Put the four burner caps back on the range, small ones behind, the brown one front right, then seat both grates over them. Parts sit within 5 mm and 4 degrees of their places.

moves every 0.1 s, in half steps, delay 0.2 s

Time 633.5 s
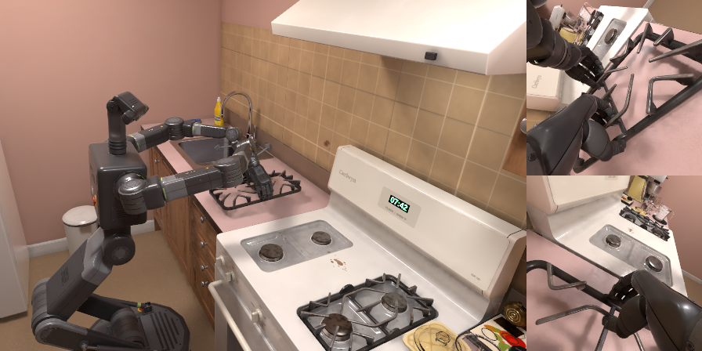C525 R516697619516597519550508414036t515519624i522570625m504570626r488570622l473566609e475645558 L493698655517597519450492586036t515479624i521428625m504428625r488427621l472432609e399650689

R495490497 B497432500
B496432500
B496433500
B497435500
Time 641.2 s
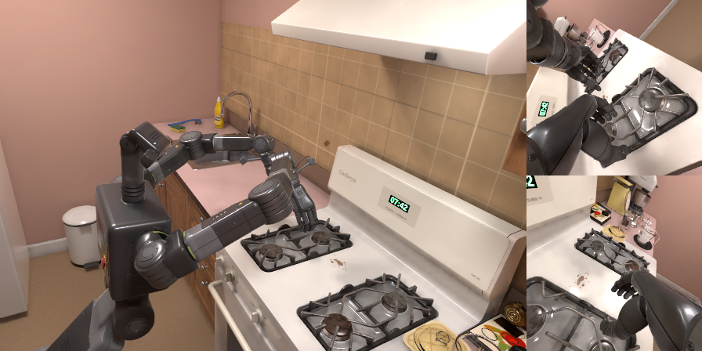C525 R546674528513598517550508414057t515511624i521582626m504582625r488583622l472585609e511623466 L524675564513598517450492586056t515489625i521418625m504418625r488417621l472415609e437638604

hold
hold
hold
hold
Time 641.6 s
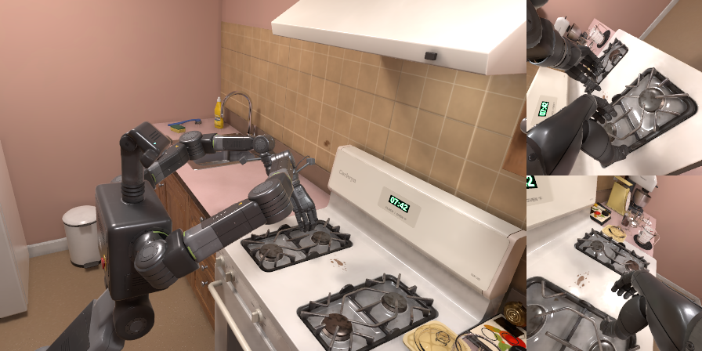C525 R546674528513598517550508414057t515511624i521582626m504582625r488583622l472585609e511623466 L524675564513598517450492586056t515489625i521418625m504418625r488417621l472415609e437638604

done
